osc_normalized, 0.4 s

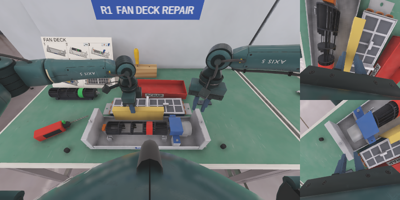R 399 -200 137, -8 -1 -100, 31 95 -4, 23. L 436 76 90, -1 -2 -100, 100 0 -1, 25. Base. Head 0 47. Camera 108 0 495, 68 0 -73, 0 -100 0

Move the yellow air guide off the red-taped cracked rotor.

[-0.422, 0.381, -0.024, 0.009, 0.002, 0.014, 0.59, 0.000, 0.000, 0.000, 0.000, 0.000, 0.000, 1.00, 0.000, 0.000, 0.000, 0.000, 0.000]
